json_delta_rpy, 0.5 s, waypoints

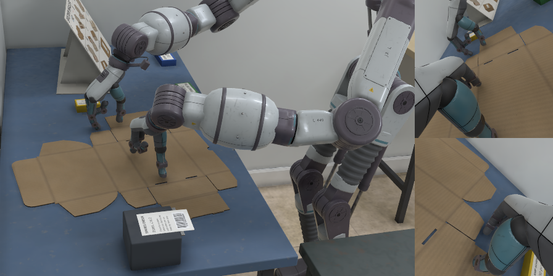R 784 -66 26, -14 -3 -99, 97 22 -15, 31, tips 21 22 153, 22 93 154, 8 55 93. L 716 180 30, 1 -4 -100, -38 92 -4, 83, tips 21 14 152, 22 -126 154, 8 -54 93. Base. Camera 1015 1542 877, -28 -83 -49, -95 29 6

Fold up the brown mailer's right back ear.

{"right": {"position": {"x": 0.0, "y": -0.5, "z": -8.8}, "rotation": {"roll": 0.0, "pitch": -0.1, "yaw": 0.4}, "thumb": {"thumb_x": -0.2, "thumb_y": 0.1, "thumb_z": 0.0}, "index": {"index_x": 0.3, "index_y": 0.5, "index_z": 0.1}, "middle": {"middle_x": -0.1, "middle_y": 0.0, "middle_z": 0.1}}, "left": {"position": {"x": 0.1, "y": -0.1, "z": -17.1}, "rotation": {"roll": 0.2, "pitch": -0.4, "yaw": -2.2}, "thumb": {"thumb_x": 0.0, "thumb_y": -0.3, "thumb_z": 0.1}, "index": {"index_x": -0.2, "index_y": -4.0, "index_z": -1.5}, "middle": {"middle_x": 0.6, "middle_y": 0.0, "middle_z": 0.4}}, "base": {"forward": -0.1, "left": 0.0, "turn_left": 0.0}}
